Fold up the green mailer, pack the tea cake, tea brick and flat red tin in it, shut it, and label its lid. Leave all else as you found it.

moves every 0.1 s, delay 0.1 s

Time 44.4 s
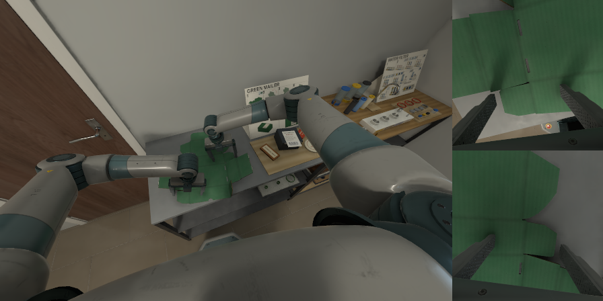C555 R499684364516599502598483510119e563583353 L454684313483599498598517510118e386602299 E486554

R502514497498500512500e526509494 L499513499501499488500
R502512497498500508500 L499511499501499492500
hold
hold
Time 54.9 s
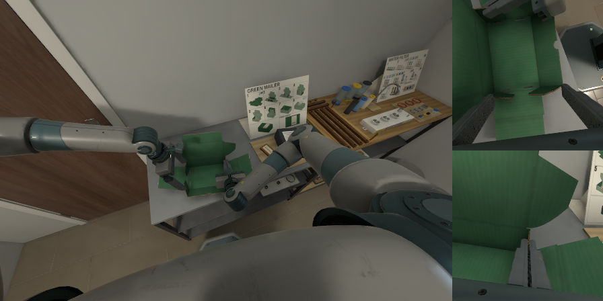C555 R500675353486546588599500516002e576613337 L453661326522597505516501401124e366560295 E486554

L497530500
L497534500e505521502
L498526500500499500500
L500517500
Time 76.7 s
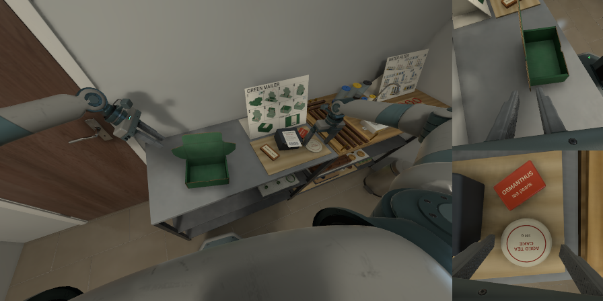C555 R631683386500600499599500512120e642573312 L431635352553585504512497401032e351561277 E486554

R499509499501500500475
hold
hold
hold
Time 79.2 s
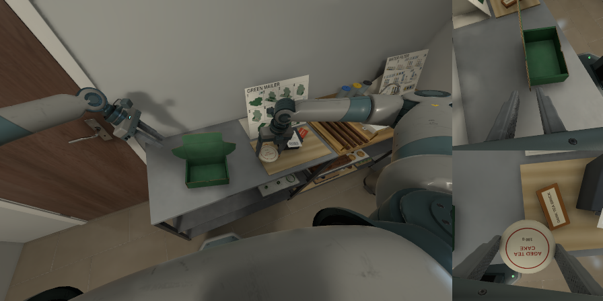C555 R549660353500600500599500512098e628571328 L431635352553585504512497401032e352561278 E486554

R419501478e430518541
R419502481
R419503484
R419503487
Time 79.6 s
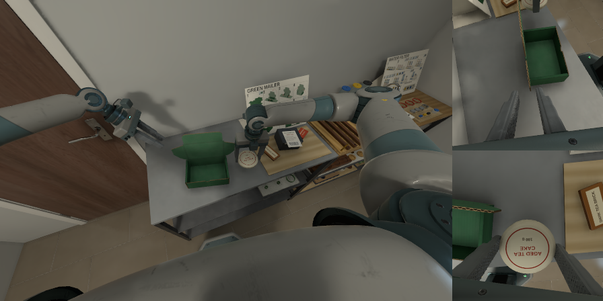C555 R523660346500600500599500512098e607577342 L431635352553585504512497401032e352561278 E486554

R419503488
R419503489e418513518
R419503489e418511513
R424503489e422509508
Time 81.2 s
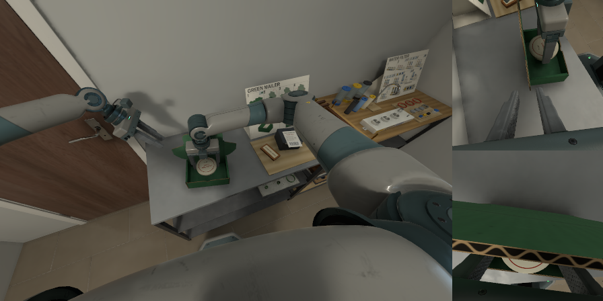C555 R477667340500600500599500512098e561588351 L431634352553585504512497401032e352561278 E486554

R501548501e495525490
R501535500
R502519500
R501509499
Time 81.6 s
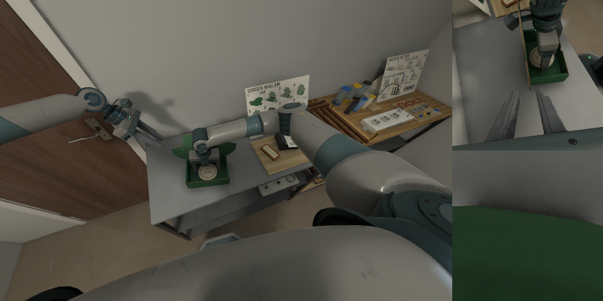C555 R477685341500600500599500512098e560597347 L431634352553585504512497401032e352561277 E486554

hold
hold
hold
R501500499500500500521
hold
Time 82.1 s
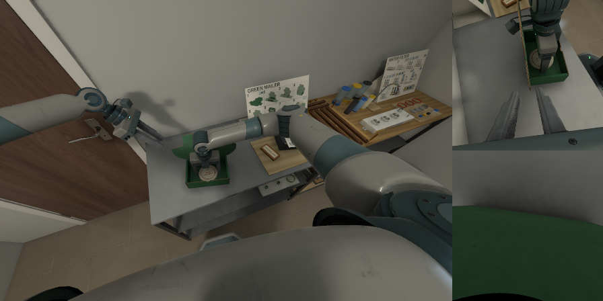C555 R477686341500600500599500512098e559598347 L431634352553585504512497401032e352561278 E486554

hold
hold
R501484499
R501458499
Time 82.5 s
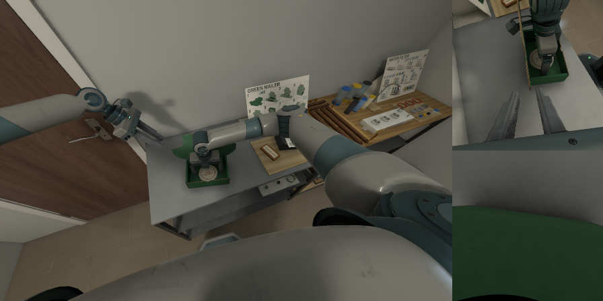C555 R477686341500600500599500512119e559598347 L431635352553585504512497401032e352561277 E486554

R504436499e507466513
R510428499e512458515
R526437500e525463511
R545455503e544472505
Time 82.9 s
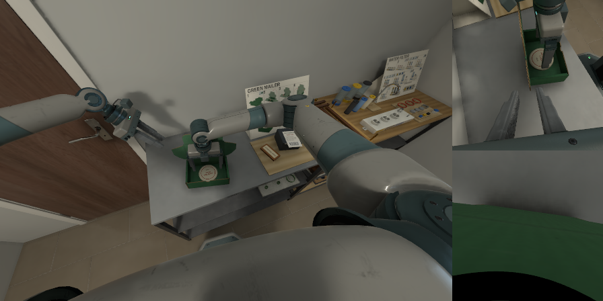C555 R478668341500600501599500512119e562590350 L431635352553585504512497401032e352561277 E486554

R564474506499500500505e562480498
R577488508
R584495509500501500500
R586498509
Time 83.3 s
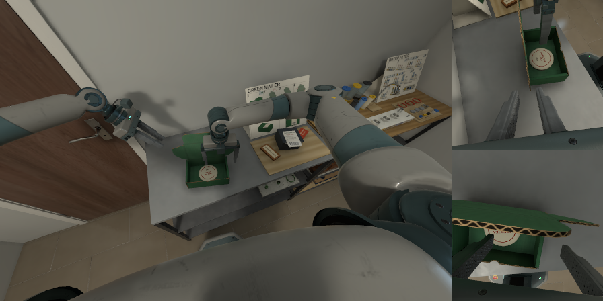C555 R501659343499600500599501512124e586581349 L431634352553585504512497401032e352561277 E486554

R583499511500504499504
R578499513500507499500e571486471
R572500516500512499500e563486470
R567500519500516499500e554486471
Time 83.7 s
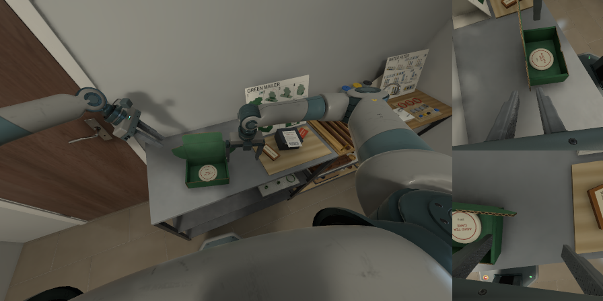C555 R523659347499600500600501507128e605578343 L431634352553585504512497401032e352561278 E486554

R561501522500521500500
R554501525500526500500
R548501528500531500500 L500499499
R543501530500535499500
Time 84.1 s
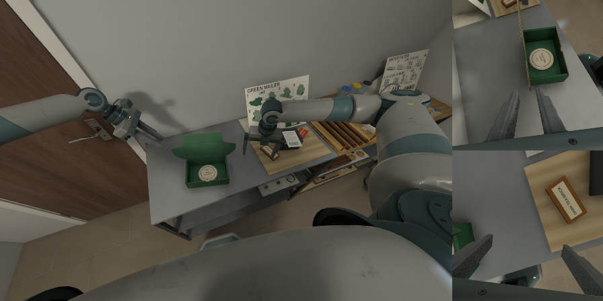C555 R544660356499600500598501479128e624574331 L431635352553585504512497401032e351561278 E486554

R540501532500537499500
R538501533500539499500
R537502533500539500500e511496491
R536501533500539500500
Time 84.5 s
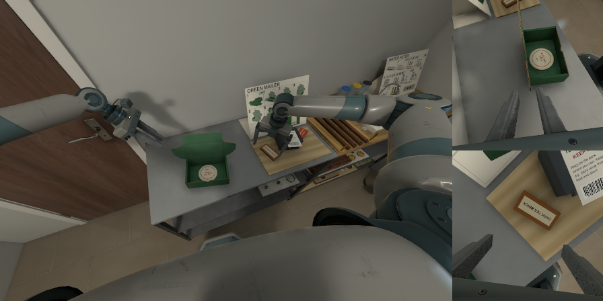C555 R555661365500600499584500446128e628573328 L431635352553585504512497401032e352561278 E486554

R531501527501532500500
R520500517501521500500
hold
hold
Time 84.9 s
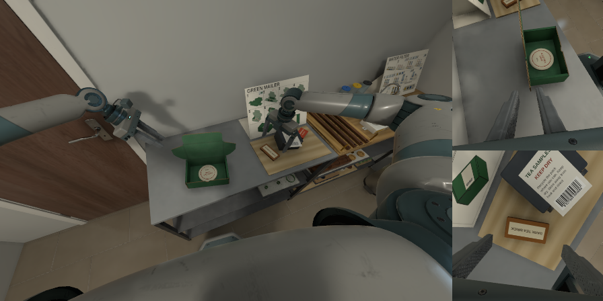C555 R564661373499600500561500421128e631572325 L431635352553585504512497401032e351561277 E486554

hold
hold
R501520501
R502540502
R502555502
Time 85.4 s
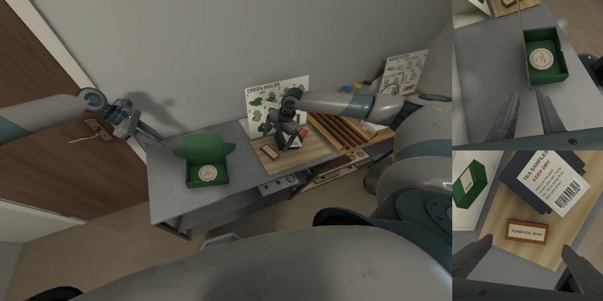C555 R564664374500600500560500420128e631574325 L431635352553585504512497401032e352561278 E486554

R501557501
R500547500e487520505
R500535498
R500520499
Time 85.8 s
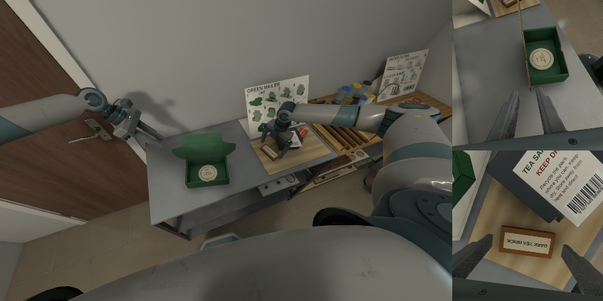C555 R564680375500600499560500420128e628581326 L431635352553585504512497401032e351561277 E486554

R500510498500501500477
hold
R499500499500500500500
R500500499
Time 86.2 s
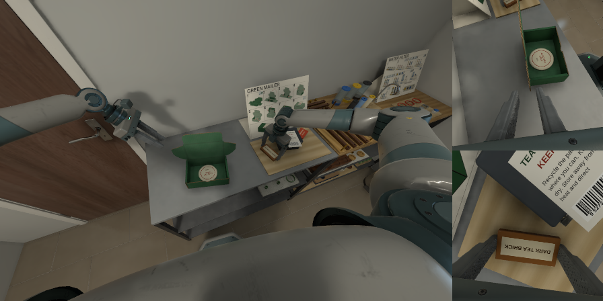C555 R564685375500600500560500420109e626583326 L431635352553585504512497401032e352561278 E486554

R500496499
R499477498
R497456495500498500500
R492442489500494500500
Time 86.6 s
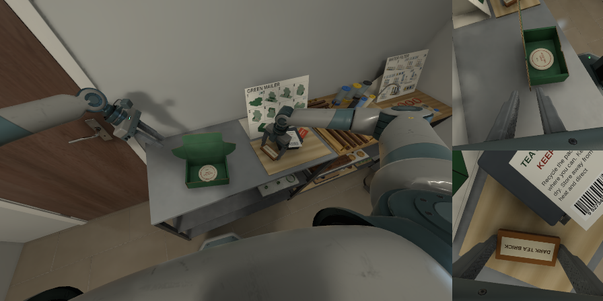C555 R564680374500600500561500420109e628580326 L431635352553585504512497401032e351561277 E486554

R487442481500490500500
R480450472500484500500e504481502
R473461462500479500500e500485504
R465474451499472500500
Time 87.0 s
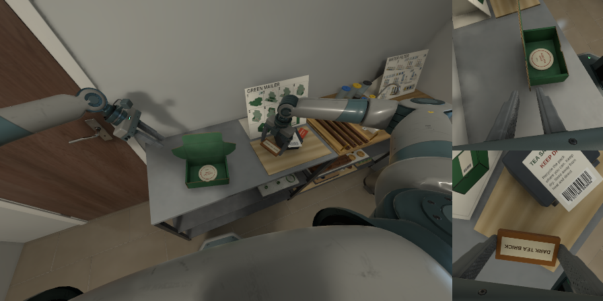C555 R560665369500600501569501428109e630575325 L431635352553585504512497401032e351561278 E486554

R458483444499467500500
R451491441499465500500
R446496443500465500500
R440499450500468500500e456514531
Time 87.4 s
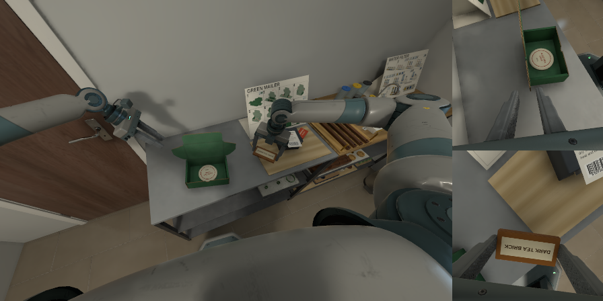C555 R544660350500600500592500461109e626575330 L431635352553585504512497401032e351561278 E486554

R436501459500471500500e446515535
R431502471499476500500e436514538
R427502481499480500500e428514537
R423503490500484500500e422514534
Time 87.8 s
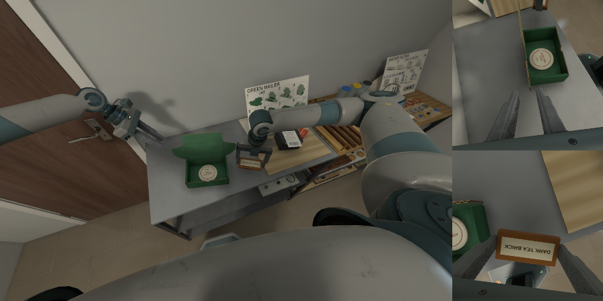C555 R523660339500600500599500489109e607579341 L431635352553585504512497401032e352561278 E486554

R420503497500487501500e419514529
R419504501500489501500e418512524
R418504504500489501500e417510519
R418503504501489501500e417507514
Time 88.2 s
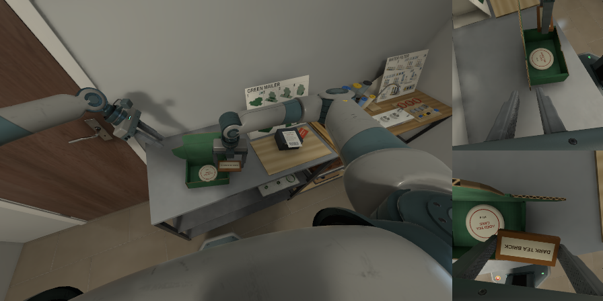C555 R501662339501600499600499501109e588583348 L431635352553585504512497401032e352561278 E486554

R422503504501490501500e422506509
R443501502501493501500
R468500501
hold
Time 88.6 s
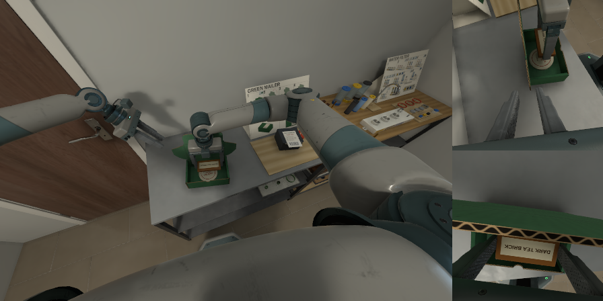C555 R479663340501600500599499511109e564584352 L431635352553585504512497401032e352561277 E486554

hold
hold
hold
hold
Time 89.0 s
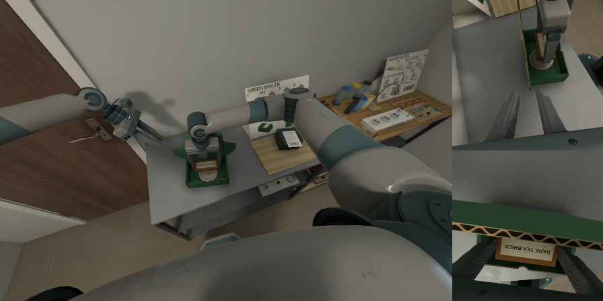C555 R477663340500600500599500512109e561585352 L431634352553585504512497401032e352561277 E486554

R500519500
R501537501
R502549501
R502547501
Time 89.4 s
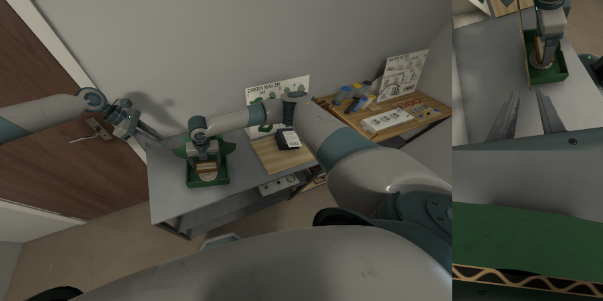C555 R477671341500600500599500512109e560590350 L431634352553585504512497401032e352561277 E486554

R502537501e497518493
R501526501
R501514499
R501506499
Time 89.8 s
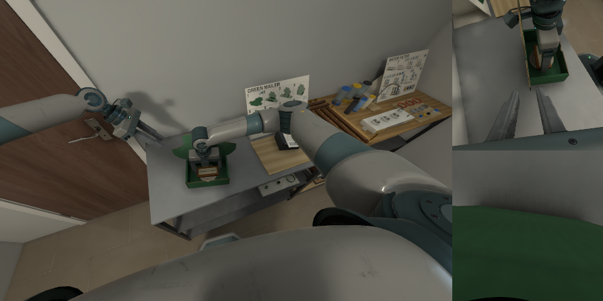C555 R477681341500600500599500512109e560594348 L431635352553585504512497401032e352561277 E486554

hold
hold
R502500499500500500518
hold
